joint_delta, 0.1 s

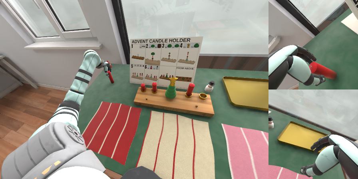R joints 52 56 -9 97 92 -95 63, 611 -276 168, -1 34 -94, 100 3 0, 49, tips 13 8 105, 18 70 105, 3 70 105. L joints 17 58 30 90 69 -100 52, 481 625 94, 0 0 -100, -80 -59 0, 42, tips 13 -12 104, 18 -66 105, 3 -66 105. Torso joints 158. Base. Head 40 36. Camera 185 57 511, 46 52 -72, 62 -77 -15

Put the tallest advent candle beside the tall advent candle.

R500500500500500500500501t500500500i500500500m500499500 L501500500500500500501497t500497500i500503500m500502500 B500500500
